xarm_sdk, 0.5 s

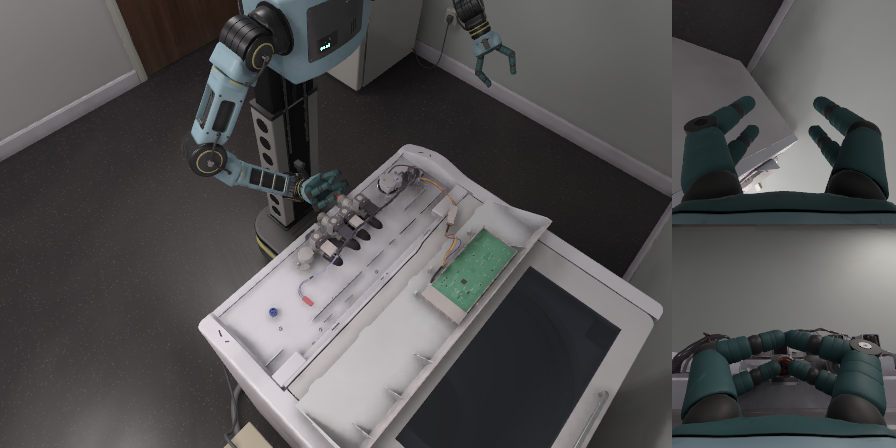R 336 -227 1017, 74 0 67, 0 -100 0, 0, tips 19 -6 108, 19 8 108, -19 12 110, -19 -11 110. L 400 440 1016, 76 -7 -65, 55 61 58, 60, tips 19 38 131, 19 -38 131, -19 -38 131, -19 38 131. Camera 776 -726 1902, -35 40 -84, 73 68 2
right.set_servo_cartesian([336.0, -227.2, 1016.6, -0.1, -48.0, 179.8])
right.set_gripper_position(0)
right.move_thumb(18.6, -6.1, 108.4)
right.move_index(18.6, 7.8, 107.9)
right.move_middle(-18.6, 11.5, 110.3)
right.move_ring(-18.6, -11.4, 109.8)
left.set_servo_cartesian([399.7, 440.2, 1016.3, 138.1, 29.8, 114.0])
left.set_gripper_position(455)
left.move_thumb(18.6, 38.2, 131.2)
left.move_index(18.6, -37.8, 131.2)
left.move_middle(-18.6, -37.5, 131.1)
left.move_ring(-18.6, 37.6, 131.0)

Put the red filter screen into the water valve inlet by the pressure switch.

right.set_servo_cartesian([340.9, -227.5, 1016.3, -0.1, -48.0, 179.8])
right.move_thumb(18.6, -5.8, 107.7)
right.move_index(18.6, 6.9, 107.1)
right.move_middle(-18.6, 7.4, 107.9)
right.move_ring(-18.6, -7.6, 107.9)
left.set_servo_cartesian([399.6, 440.2, 1016.3, 138.0, 29.7, 113.9])
left.set_gripper_position(459)
left.move_thumb(18.6, 38.4, 131.2)
left.move_index(18.6, -37.7, 131.2)
left.move_middle(-18.6, -37.6, 131.0)
